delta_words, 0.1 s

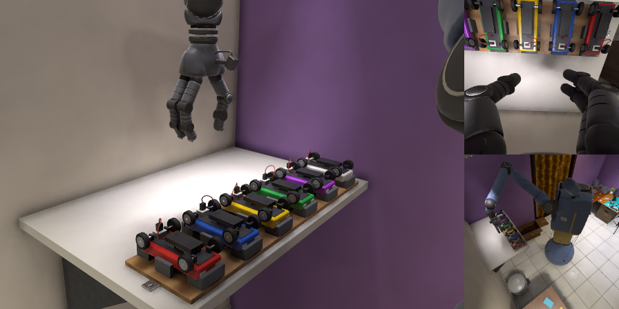R -57 211 849, 1 100 -1, -63 0 -77, 79, tips 0 -52 176, 15 50 178, -15 50 178. Base. Camera 1231, 1 31 95, 100 -3 0

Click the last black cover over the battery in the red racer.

done
